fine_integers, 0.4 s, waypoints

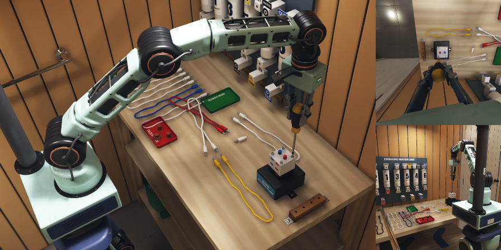R 616 -223 1165, 0 1 -100, -24 97 1, 28. Base. Camera -26 -881 2037, 30 65 -70, 86 -50 -9
61631,-22330,116489,-3827,31176,91,2795,0,0,0

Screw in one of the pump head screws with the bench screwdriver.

61699,-22313,116420,-17074,26362,9,0,-3,-2,-1
